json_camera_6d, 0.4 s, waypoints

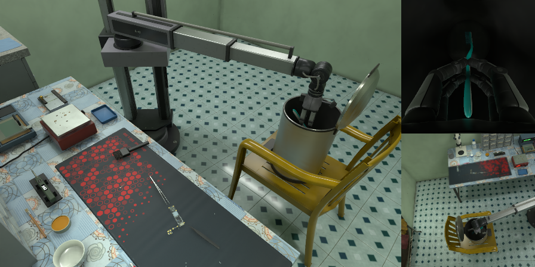R 474 -51 1217, 3 75 66, -51 58 -63, 0, tips 18 -7 146, 18 6 146, -18 10 147, -18 -12 147. Camera 1457, 0 -74 -68
{"arm": {"position": [0.474, -0.051, 1.217], "rotation": [0.859, 0.320, -0.400, -0.511, 0.582, -0.632], "gripper": 0.000, "thumb": [0.018, -0.007, 0.146], "index": [0.018, 0.006, 0.146], "middle": [-0.018, 0.010, 0.147], "ring": [-0.018, -0.012, 0.147]}}

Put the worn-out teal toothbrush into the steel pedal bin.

{"arm": {"position": [0.474, -0.016, 1.250], "rotation": [0.859, 0.320, -0.400, -0.511, 0.582, -0.632], "gripper": 0.001, "thumb": [0.018, -0.006, 0.145], "index": [0.018, 0.003, 0.144], "middle": [-0.018, 0.002, 0.144], "ring": [-0.018, -0.004, 0.145]}}
